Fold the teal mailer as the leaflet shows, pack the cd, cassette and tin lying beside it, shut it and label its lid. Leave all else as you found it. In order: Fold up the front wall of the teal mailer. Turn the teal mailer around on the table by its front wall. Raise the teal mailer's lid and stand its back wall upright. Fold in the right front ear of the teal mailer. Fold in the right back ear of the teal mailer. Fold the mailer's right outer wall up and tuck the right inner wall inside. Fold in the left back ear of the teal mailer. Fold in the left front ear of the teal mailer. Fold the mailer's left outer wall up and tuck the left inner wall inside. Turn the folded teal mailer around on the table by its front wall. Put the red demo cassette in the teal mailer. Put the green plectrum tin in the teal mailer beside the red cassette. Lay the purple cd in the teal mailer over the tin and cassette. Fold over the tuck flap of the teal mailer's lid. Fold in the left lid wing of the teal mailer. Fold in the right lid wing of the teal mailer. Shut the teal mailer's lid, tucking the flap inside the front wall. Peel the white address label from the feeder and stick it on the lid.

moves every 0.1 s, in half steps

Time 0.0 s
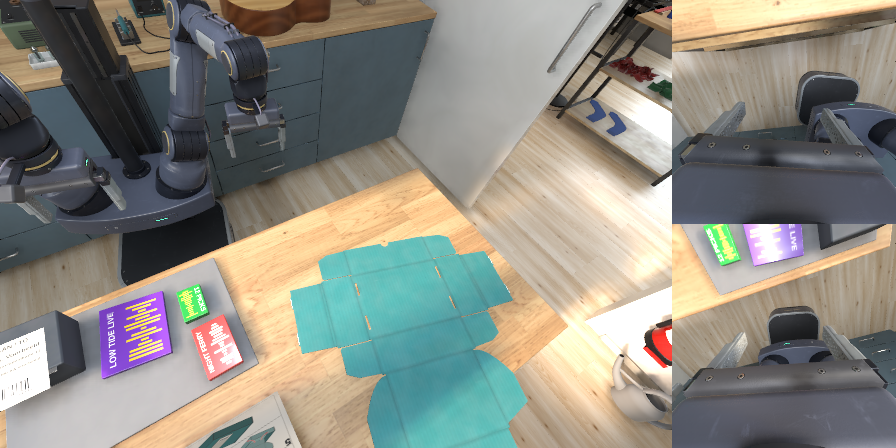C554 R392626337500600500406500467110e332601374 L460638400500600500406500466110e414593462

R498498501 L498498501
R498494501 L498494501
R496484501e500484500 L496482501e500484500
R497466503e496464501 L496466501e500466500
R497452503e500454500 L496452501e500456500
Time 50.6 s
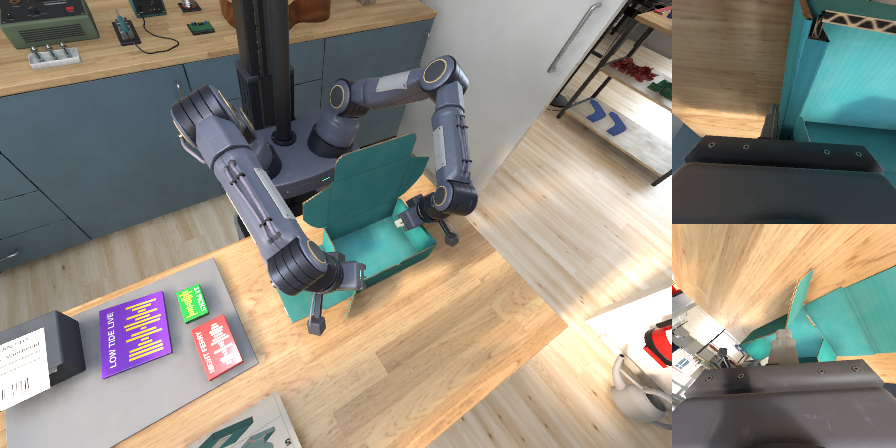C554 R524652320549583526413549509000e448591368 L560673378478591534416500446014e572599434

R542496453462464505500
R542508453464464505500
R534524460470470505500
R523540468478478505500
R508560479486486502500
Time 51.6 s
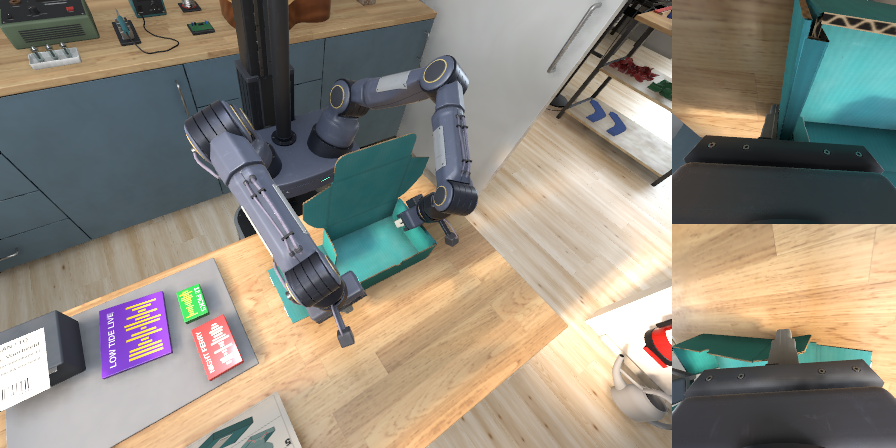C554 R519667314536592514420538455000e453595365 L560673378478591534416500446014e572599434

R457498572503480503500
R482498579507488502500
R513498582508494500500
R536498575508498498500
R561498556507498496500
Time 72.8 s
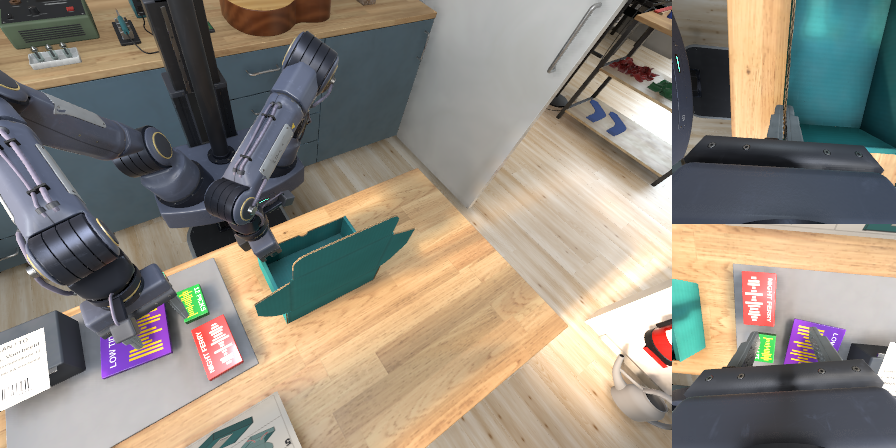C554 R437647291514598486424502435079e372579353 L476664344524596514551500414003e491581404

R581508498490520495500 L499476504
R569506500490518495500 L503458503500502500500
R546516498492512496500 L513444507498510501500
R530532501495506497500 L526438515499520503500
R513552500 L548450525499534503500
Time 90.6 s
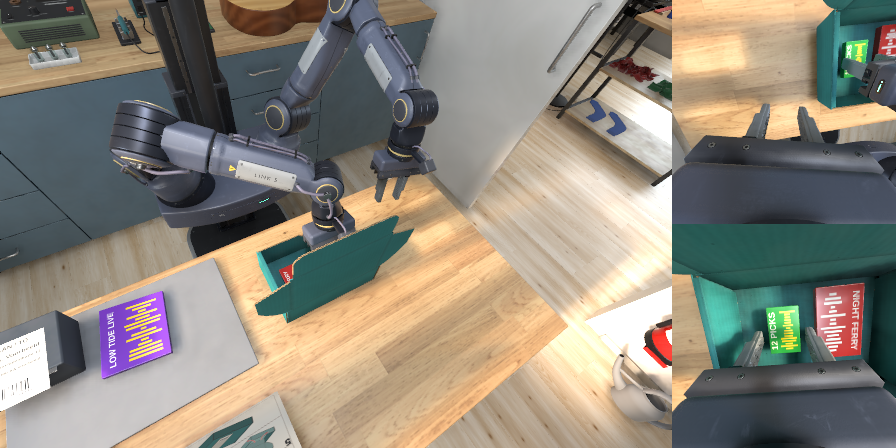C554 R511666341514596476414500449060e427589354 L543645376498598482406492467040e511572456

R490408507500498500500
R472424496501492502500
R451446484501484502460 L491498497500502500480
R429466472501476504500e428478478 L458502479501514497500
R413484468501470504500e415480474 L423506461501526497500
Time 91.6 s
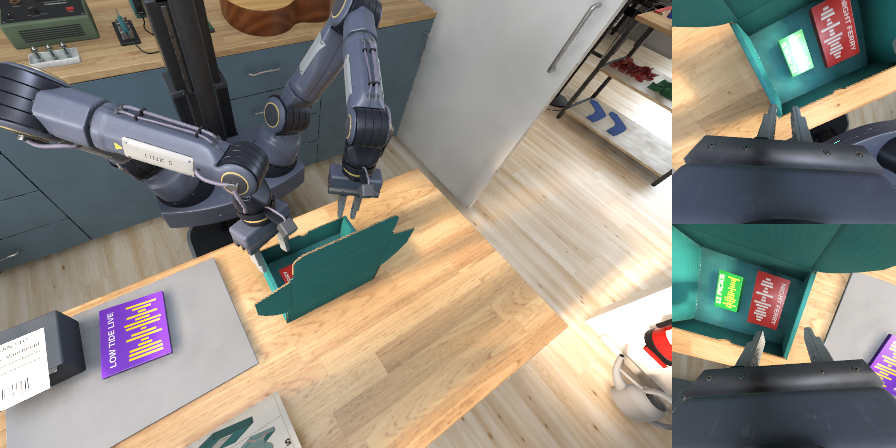C554 R476648329517597485442497419050e390578352 L515648361495599486400495501020e514573446

R400500462500466506500 L406502452499534498500
R400498462500464506500 L407500451499532498500
R398498462502464508500 L407498451501532497500
R398498462502466508500e439498521 L407498451501534497500
R398500462502466506500e446498521 L405498450501534497500
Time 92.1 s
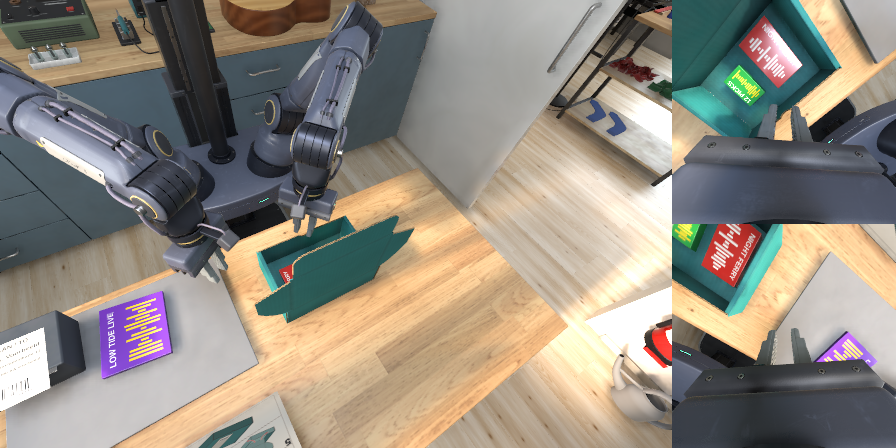C554 R450648319516598491470496405020e371576358 L491649348493599489405497531020e513577429

R401500464502464506500e453498525 L405498450499534498500
R399498464502464506500e462496526 L406498452499534498500
R398498462500464506500 L406500452499534498500
R400498462500464506500 L407498451501532497500
R398500462502464506500 L407500451501532497500
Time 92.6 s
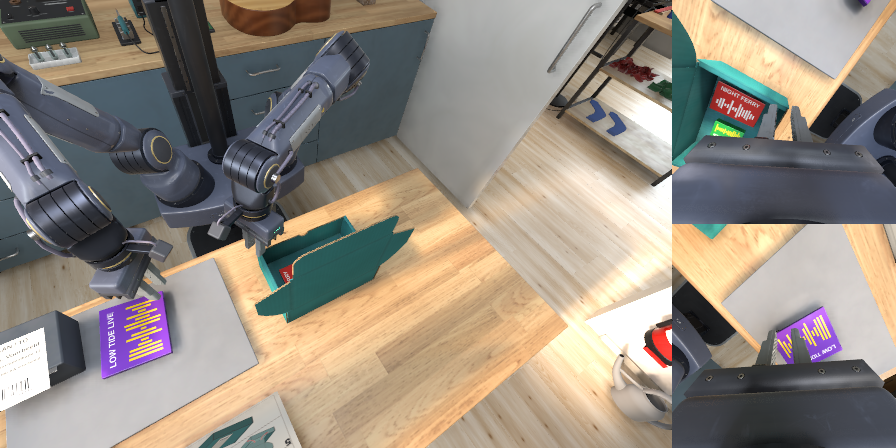C554 R423648309513599497502497400020e361575365 L465648334492599492419498558020e505583409

R401500464502464506500 L410500452499532498500
R401498464500464506500 L408498453499534498500
R403498465500466506500 L408498453499534498500e432542429
R410500467502468506500 L408498453499532498500e422548432
R422504472502472506500 L410500452499532498500e410548438
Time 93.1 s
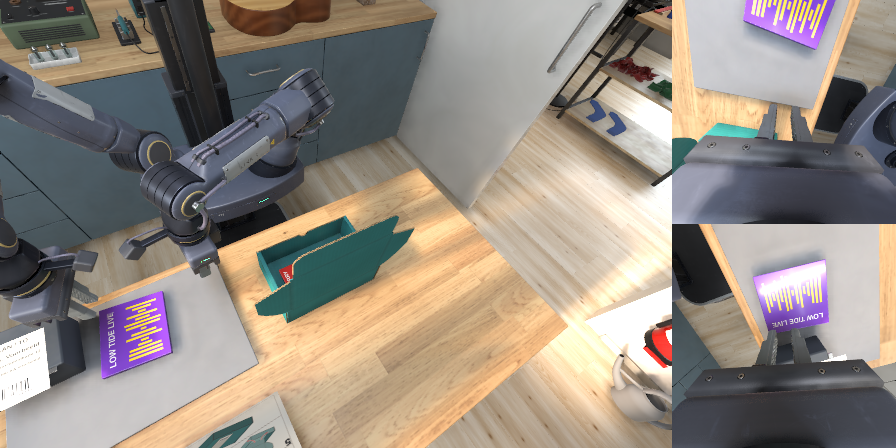C554 R398648298509600502533499406020e357576366 L441648321493600495440499580020e488593390

R446520481499480504500 L417500456499530498500e407548449
R468538491499488503500 L430504463499526498500
R487564498 L453520477499518498500
R498576501 L473538487499510498500
R503554503 L489558493
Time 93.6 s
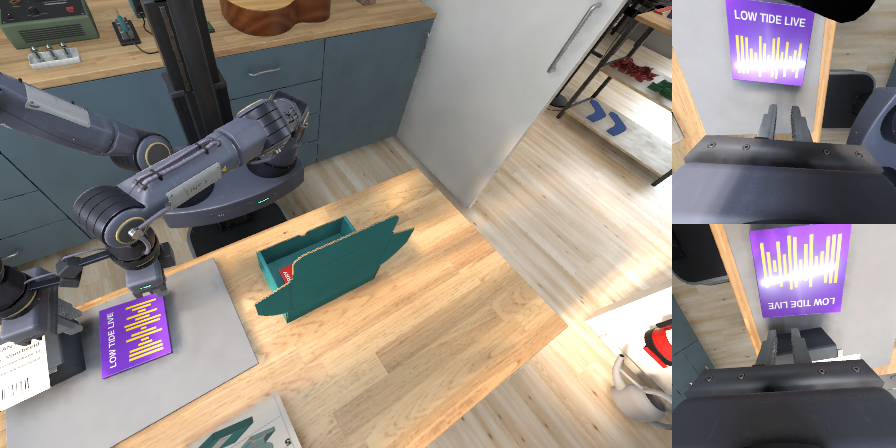C554 R389661295507600503543500410020e354580362 L425653312494600497457500590020e469604380

R501518504 L496566499
L501552504
L501524504
L501506502
hold
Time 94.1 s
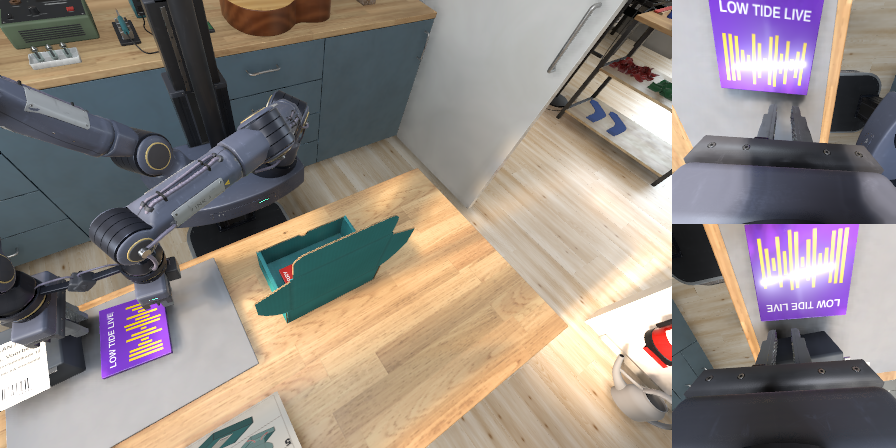C554 R389664296507600503542500409020e354580361 L424664312494600497457500590020e472606379

hold
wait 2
L501498504
R503498503 L504498505
hold
R503498503
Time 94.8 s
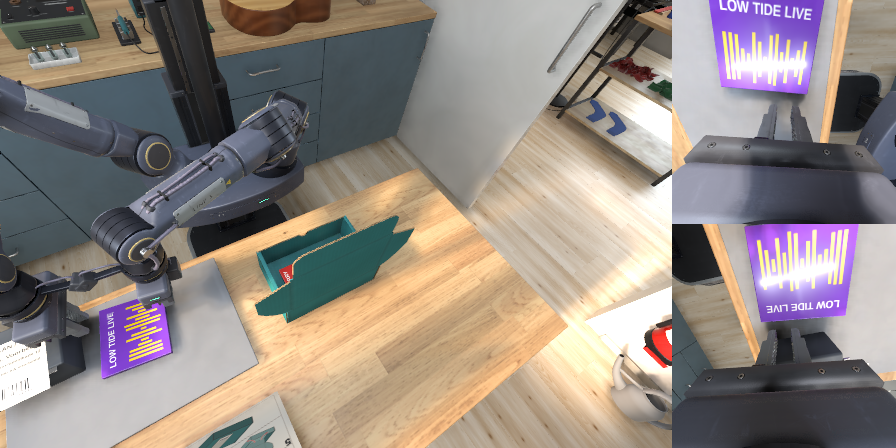C554 R390664296507600503542500409020e354580361 L425664312494600497457500590020e472606379

hold
hold
R499520503 L499520503
R498542501e489518478 L498542501500502500500
R498548501 L497550499
R501538502 L497538499
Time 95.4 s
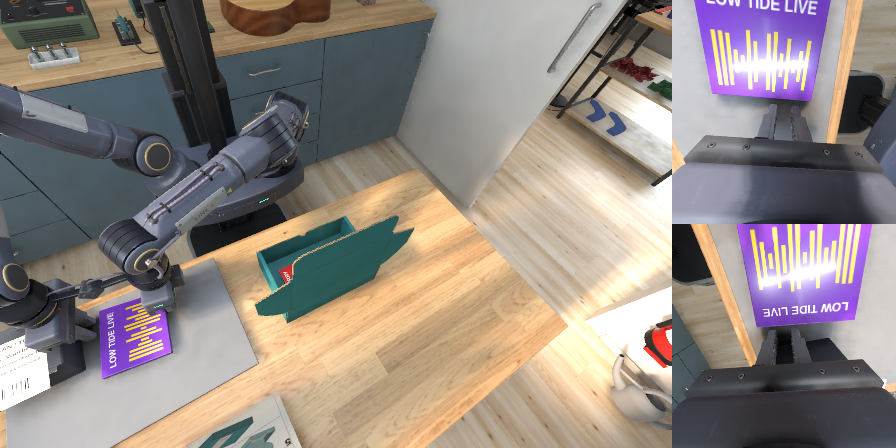C554 R390672295507600503542500409020e353582358 L424672311494600497458500591020e472608378

R506522505 L494522500
R513506509 L489506497
R516498510 L484498496
R518496509500500500500 L484498496
R519498509 L482496497
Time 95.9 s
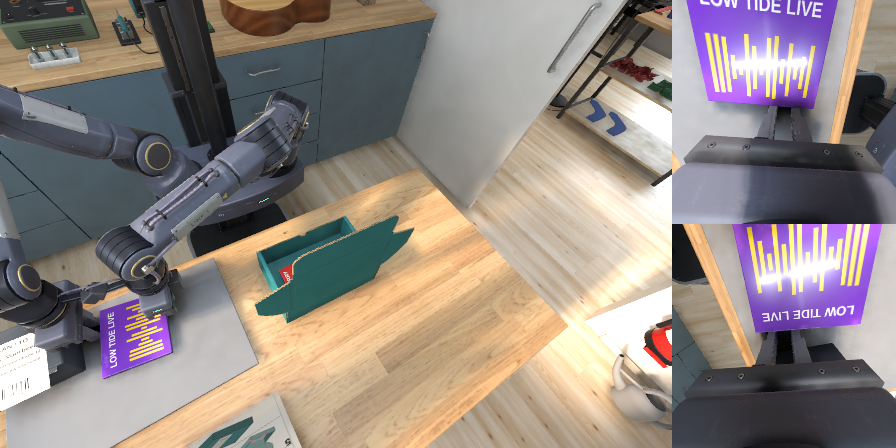C554 R390674296505600502542500409020e353583357 L423674310496600498458500591020e470610377

R520492511 L480492498
R518466511 L481464500
R520436511 L482434501
R521420512 L482418503
R524416516 L487414506
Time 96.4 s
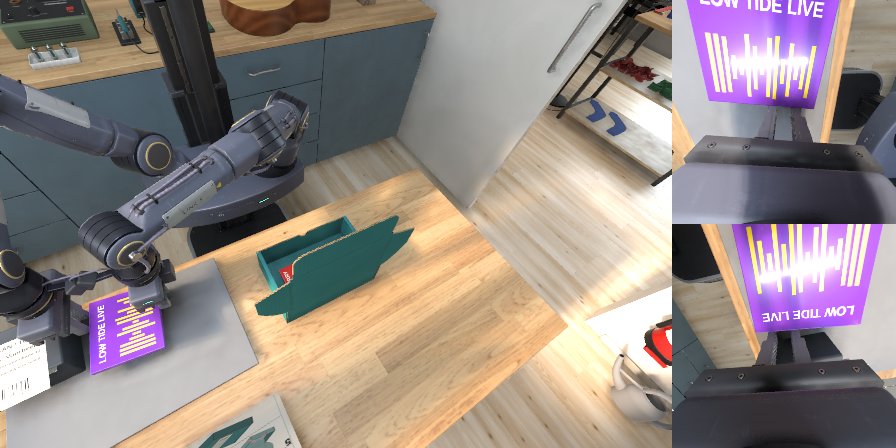C554 R390662296504600502542500409020e354579362 L423662311497600498458500591020e467608378

R538428522 L499426511e509480514
R556442527 L518440517496500508500
R579462532502496493500 L539460526496498508500
R597476537502494493500 L556474531498498507500
R607486542 L568486536498498507500
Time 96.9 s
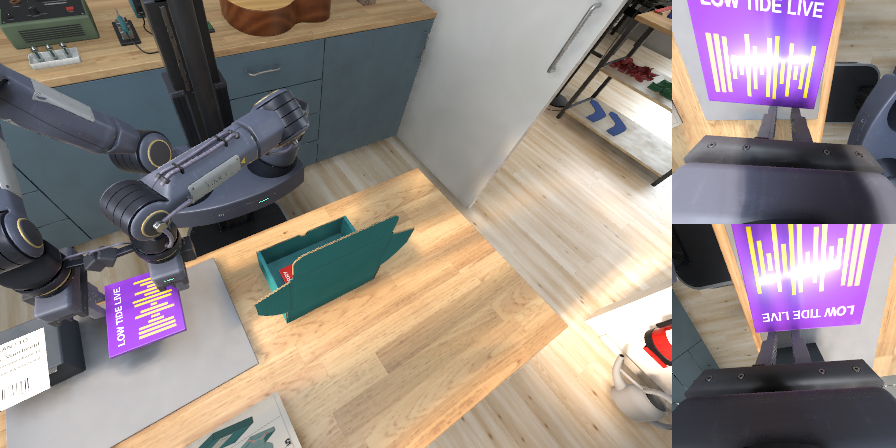C554 R404651302503600502543500410020e358576364 L437651317497600498456500590019e478599384

R608490544502494493500 L568490536498498507500
R611492547502494493500 L571492539498496507500
R608494546502494493500e520514464 L571492539
R608496546504494492500 L568494538496498508500
R607496549 L568494538496498508500e567482548
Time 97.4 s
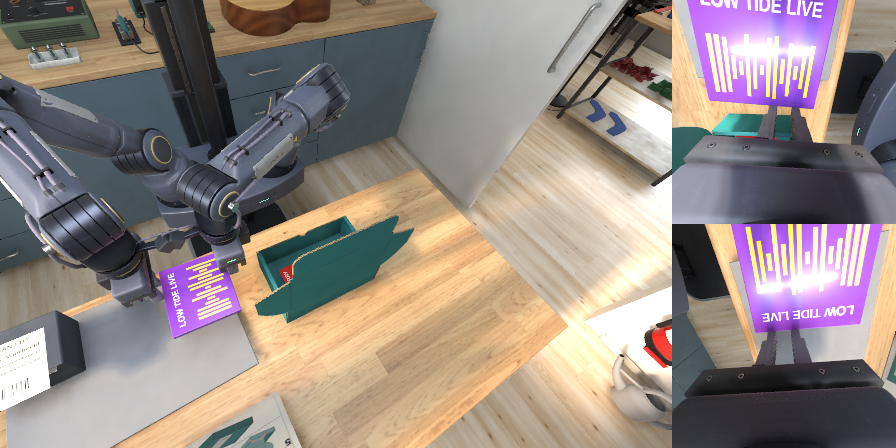C554 R427651311503600502546501411021e363579357 L459651327496600498453500588020e498590395

R610494550502494493500 L571496539497498505500e564484551
R607494549 L568496538497498505500e555486550
R609496548502494493500 L570496537495498506500
R607496549 L568494538496498508500
R608496550504494492500 L569494539498498507500
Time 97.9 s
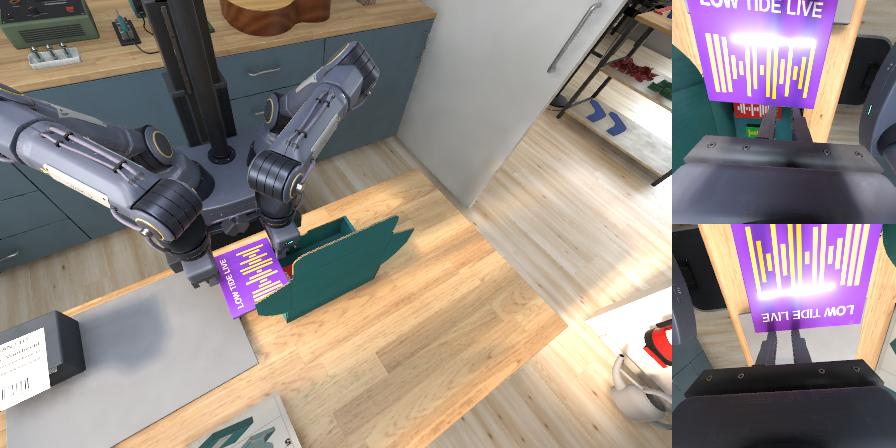C554 R451650320503600502549501413021e376582349 L482650338496600498450500587020e512586410

R606494551 L568494538497498505500
R604494554 L567496540
R599496557 L563496541495500506500
R597500558501498491500 L562500539
R594508555 L559508536
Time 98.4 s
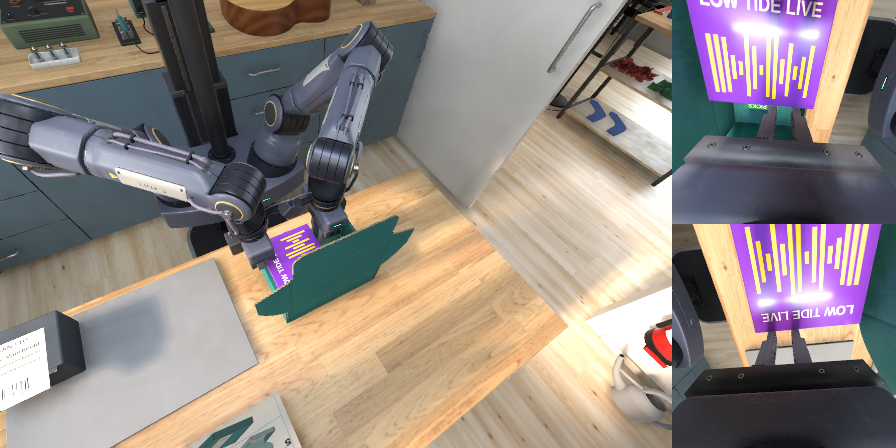C554 R473651331503600502551500414021e393585344 L504651349497600498448500586020e520582426

R583524545e562526483 L548524525e527508532
R571542533 L534542515
R554560519 L519560500
R540568513 L505570494
R526564511 L491566490
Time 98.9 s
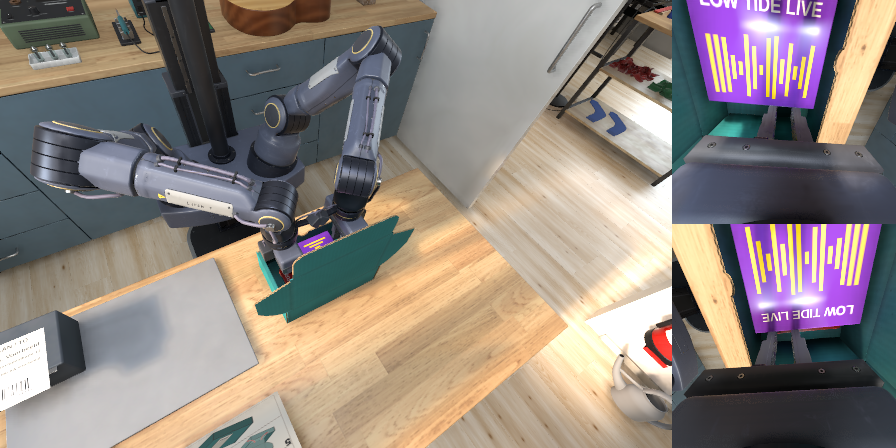C554 R484666334503600502551500414021e405592340 L515666353497600498448500585020e526586430

R520552511 L484552490
R516528512 L481528491
hold
L479498494
hold
R514498510 L481498493
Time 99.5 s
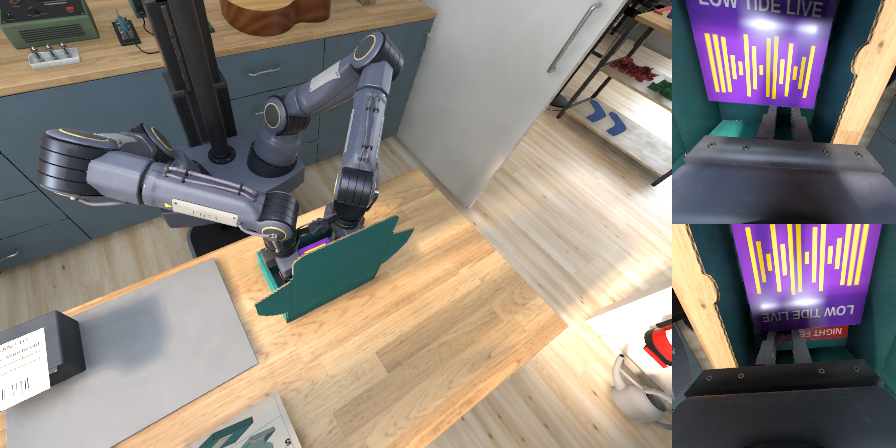C554 R484671334503600502551500414021e407594338 L515671352497600498448500585020e527588428

R503498503 L492498500
R493492498 L502492506
R491464497 L504464507
R491434499 L506436505
R496418499 L501420504
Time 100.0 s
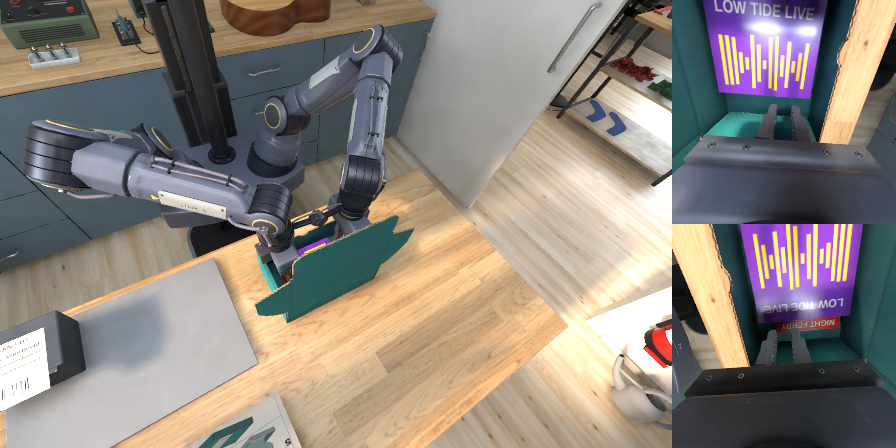C554 R483662334506600503551499414020e403591340 L516662353494600496449501586020e526586431

R497416497499500498520 L501416504499500503510
R498406488491500497500e489478520 L509408508490502509500
R500396479481500493500e487472525 L517398514482502516500
R500388473476502491500e485468532 L522392518477502520500
R499386471474502489500e487470533 L522392516475502520500
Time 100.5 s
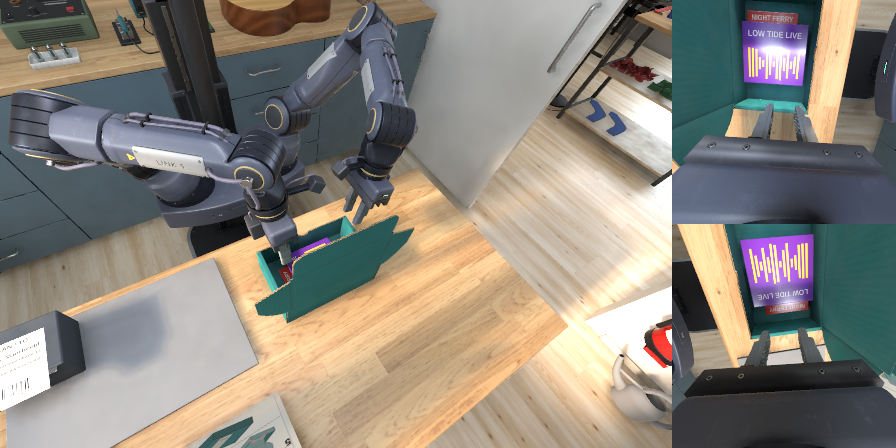C554 R483636328512599490550485415040e399584346 L520636356483597483450506586030e523580443

R499388471474502489500 L522394516475502520500
R500388473476500489500 L519400515477502520500
R497386471476500491500 L510434512485500513500
R497390471476502491500 L501478504
R499392471476502491500 L497498499500500500500
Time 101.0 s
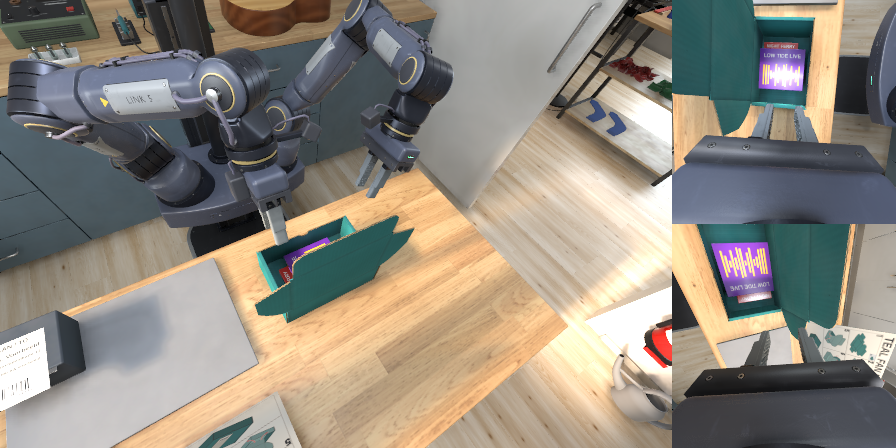C554 R483606321521593468547462420040e399578354 L524620358472591470449512585030e521578451

R499404475478500490500
R498436486486500494500
R498466492491500497500
R499490496
hold
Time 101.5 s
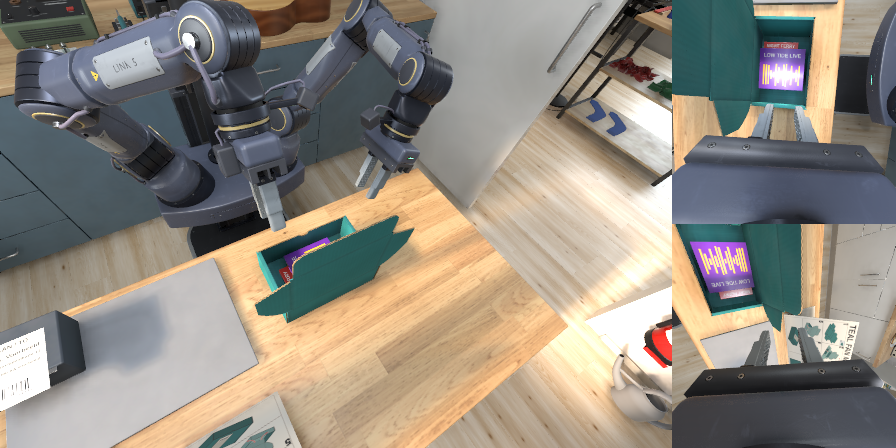C554 R483594317524588460545453424040e400576358 L524620358472591470449512585030e521578451

hold
L499498503
hold
hold
R496500501 L496498501
R494500502 L496500499
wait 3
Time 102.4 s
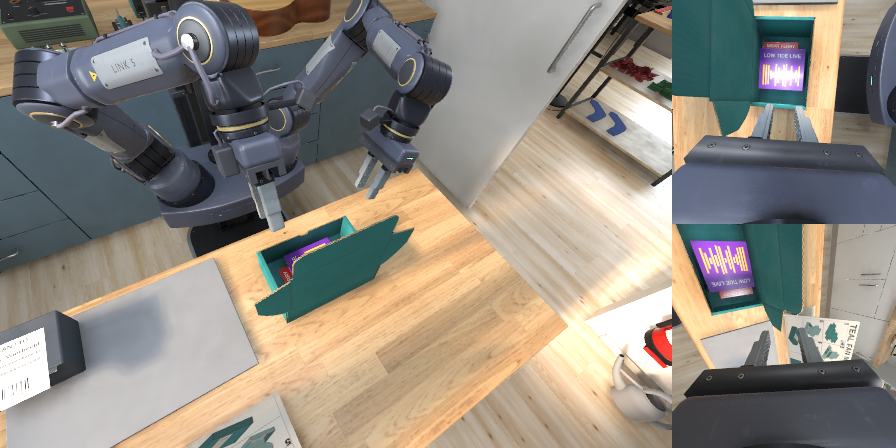C554 R483595317524588460545453424040e400576358 L524620358472591470449512585030e521578451

B500505500
B500517500
B500532500
B500540500
B500538500
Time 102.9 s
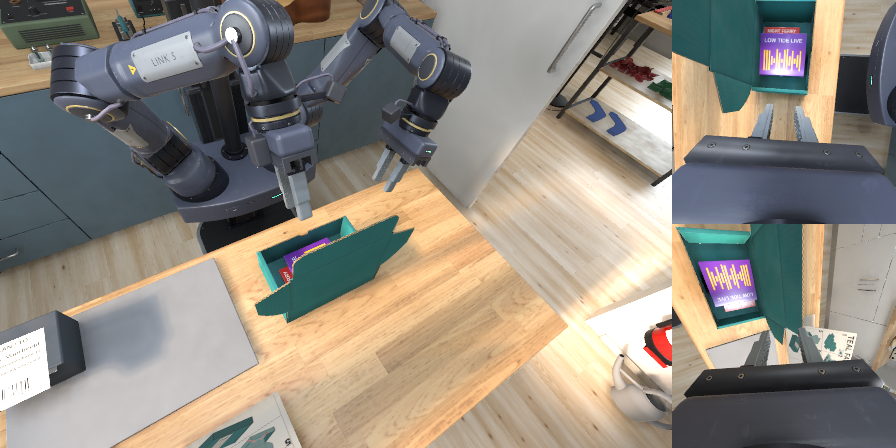C554 R495595325524588460546453424040e409576363 L535620365472591470449512585030e530578457

L499498503 B500523500
hold
hold
hold
hold
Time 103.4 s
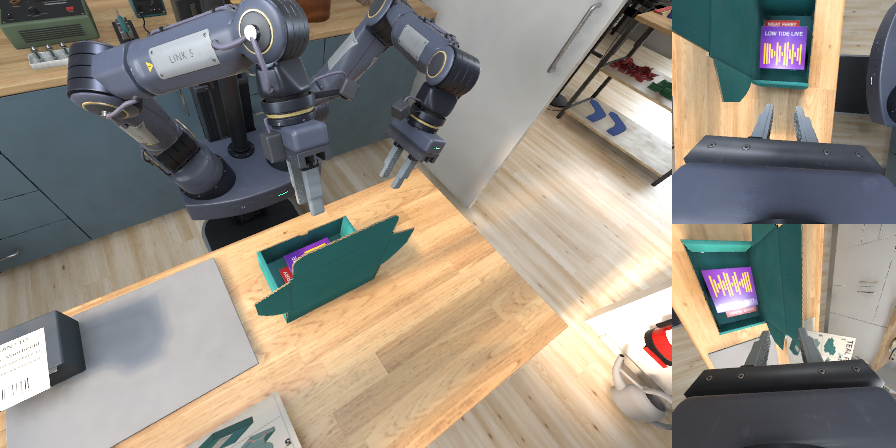C554 R497595326524588460545453424040e414576366 L538620367472591470450512585030e535578459

hold
hold
hold
R526502483 L514496471
R557504468 L530494441
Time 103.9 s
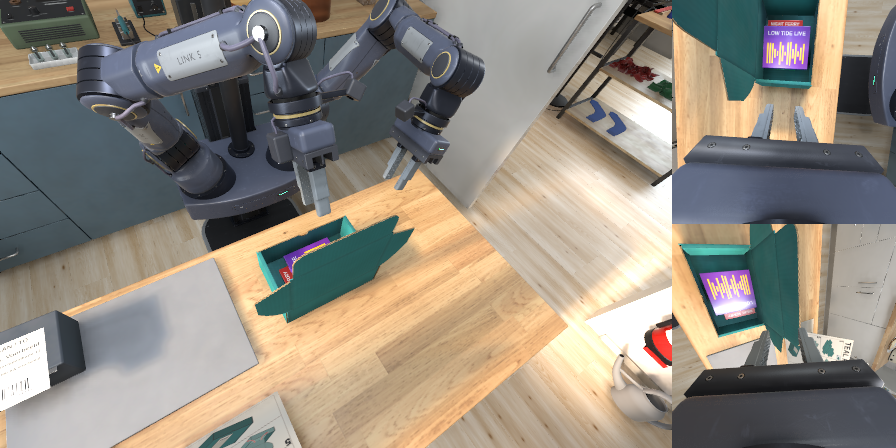C554 R501595324524588460545453424040e417577366 L540619363472591470449512585030e537579458

R575508458 L539498423
R566504463 L536496428
R538500480 L532494434
R512500492 L530494441
L517496461
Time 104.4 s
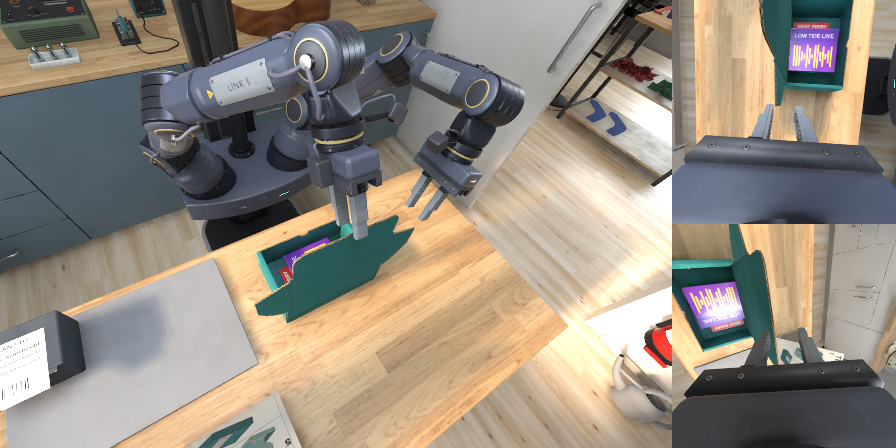C554 R513596317524588460546453424040e436584366 L550619345472591471449512585030e542589435

L506496479
L502498493
R497498503
hold
hold
R498520501 L491518497
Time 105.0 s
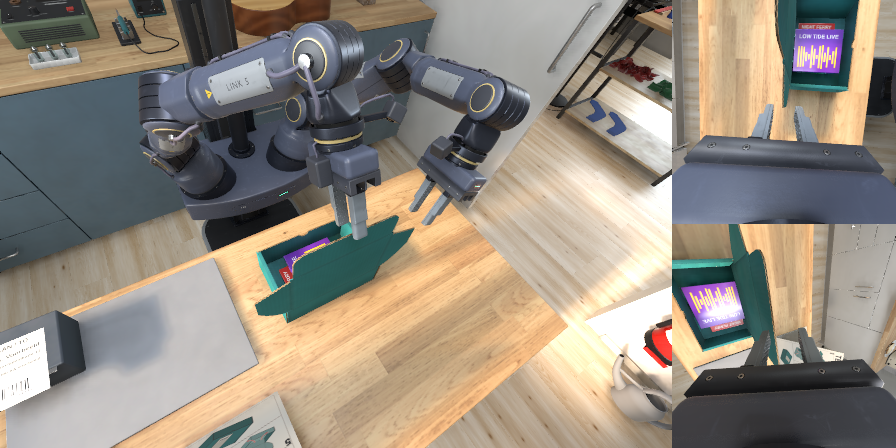C554 R513596318524588460545453424040e436584366 L550619343472591470449512585030e542591431

R499544503 L485538492
R496556501 L482548489
R492550509500500500460 L482542491500502500470
R473536542 L482528503
R457520572e428472505 L484510515
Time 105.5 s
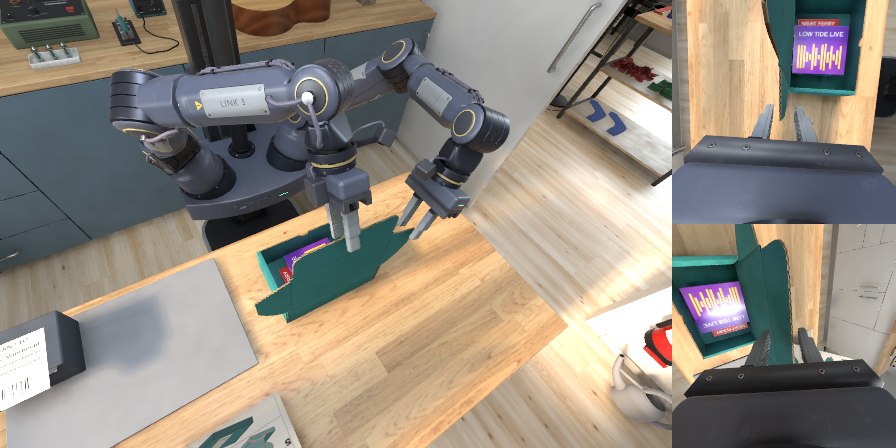C554 R511608321524588460546453424041e425581363 L547629341471591471450512586030e544591433

R463506557e449480505 L488498516
R482504524499500498500e476492503
R495506506484500488500
R493512511464500480500
R490514514454500474500
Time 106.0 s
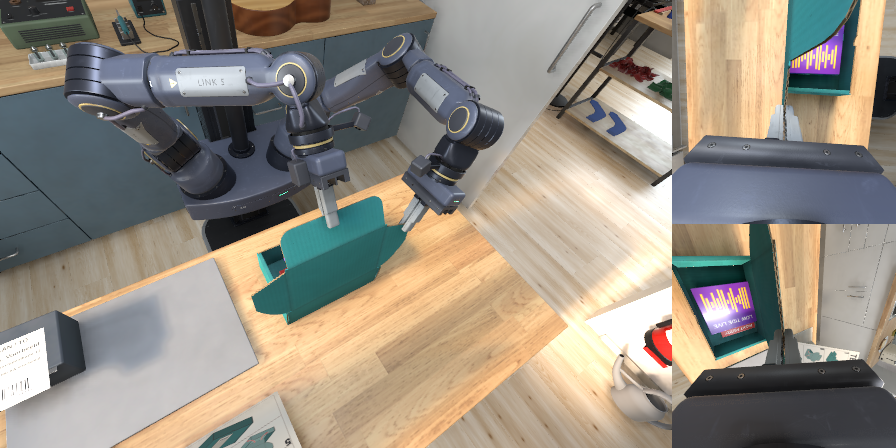C554 R506610329531580449541440431003e411575367 L546629343472591471450512586002e544590436

R491514513452500473500
R493514511454500472500 L496500501500500500500
R493516511452500473500
R495516510454500474500
R494518508454500472500
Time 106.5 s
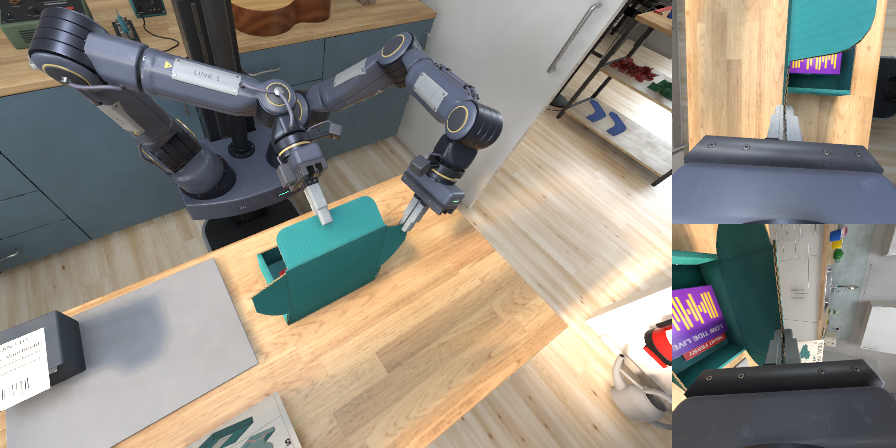C554 R504614332547543422522409463003e401570375 L546629343472591470450513585002e544590436

R495518506454500472500e529508485
R497518503454502472500
R500518500454502472500
R500518500454502472500
R502518499454502472500
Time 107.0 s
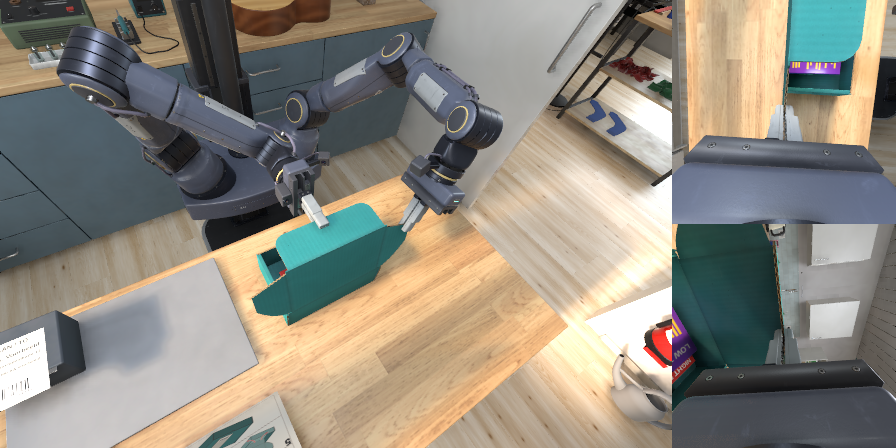C554 R503620333552495415497400504003e414574369 L546629343472591470450513585002e544590436

R502516499459502475500 L497500503
R502500499490502495500
R499484498524502516500
R497476499541502525500
R497476497543502524500
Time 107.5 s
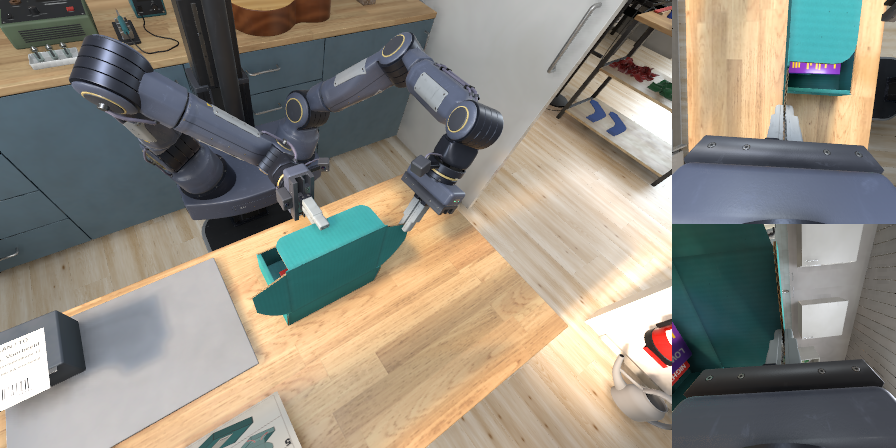C554 R504620333552496414498400503002e413574370 L546629343472591470449513585002e544590436

R499476496541502525500
R500478494541502525500
R502478493541502525500
R501480491543502524500
R501480491543502524500
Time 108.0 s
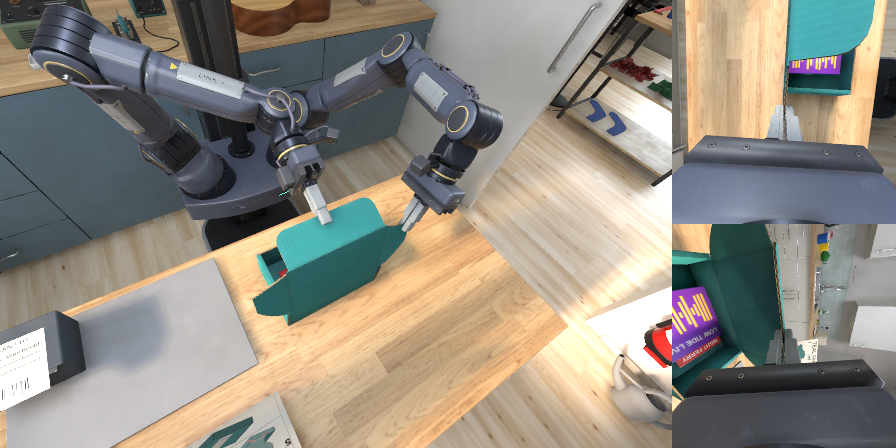C554 R504615332546543423522410463002e401570376 L546629343472591470449513585002e544590436

R502482493539502524528
R501488496523500514500
R497494499508500504500
hold
hold
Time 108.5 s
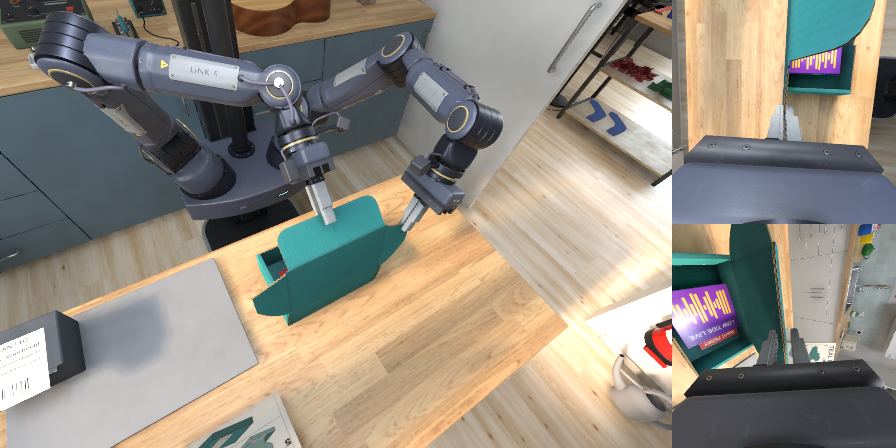C554 R505612331540562433532421447026e403571374 L546629343472591470450513586002e544590436

hold
R492496500502500499500
R460488498504498499500
R426480491510496499500
R411488477520492498500
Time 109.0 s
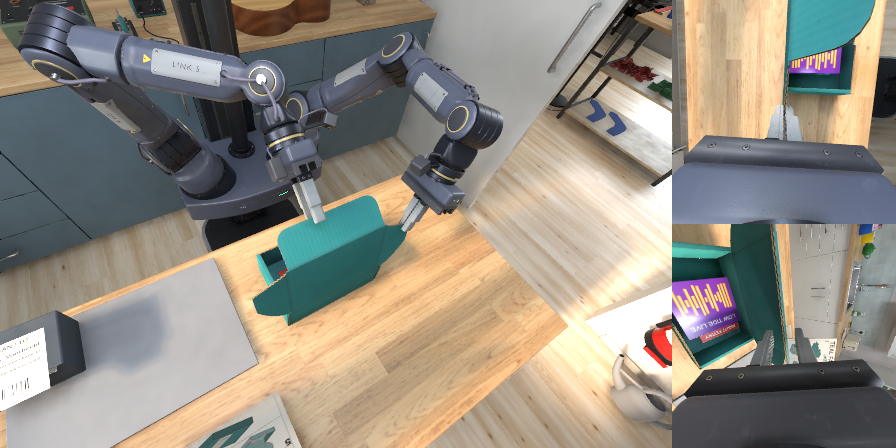C554 R497610330542564435532423445030e395569377 L546629343472591470450512586002e544590436

R413504462530488497500
R419520448538484495500 L498500501
R423526440542482495500
R431526440544482495500
R438524442545484497500
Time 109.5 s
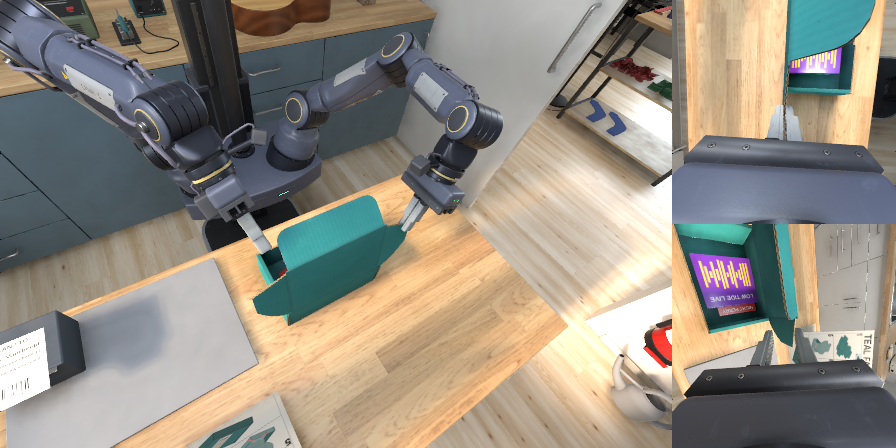C554 R477615316551579466538443427030e382570381 L546629343472591470450512586002e544590436

R456522447545488505500e512536417
R476520451545490511500e534548393
R499518456545494517500
R513512467540498521500
R512508479526500517500
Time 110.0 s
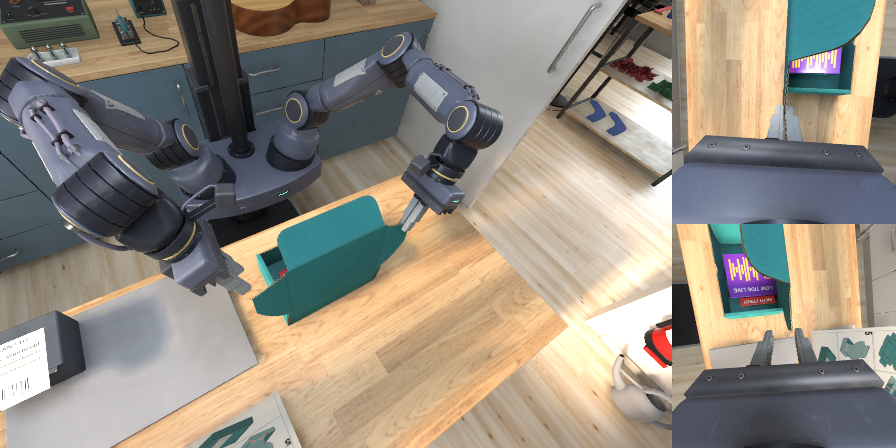C554 R472619303544590504547481414030e393582356 L546629343472591470450512586002e544590436

R506504492511502509500
hold
hold
R500496500500500500500
hold
